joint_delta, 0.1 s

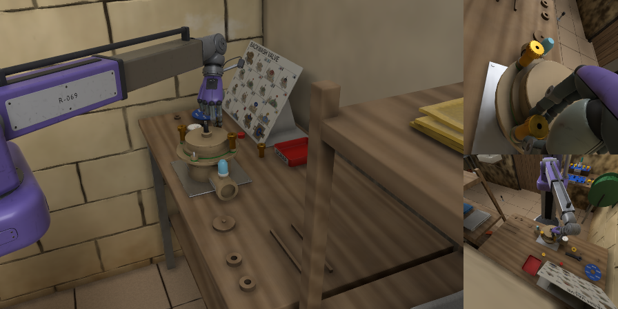R joints -21 87 285 -16 -114 148, 714 200 146, 6 7 -100, -64 -76 -9, 20, tips 15 29 122, 24 64 123, 7 63 123, -8 29 64, -17 31 57. Torso joints 701. Base. Camera 89 -831 694, 48 73 -49, 83 -56 -4

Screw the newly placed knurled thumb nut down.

R500500500500500499486t500501499i500500499m499499500r500500500l501500501 B500500500
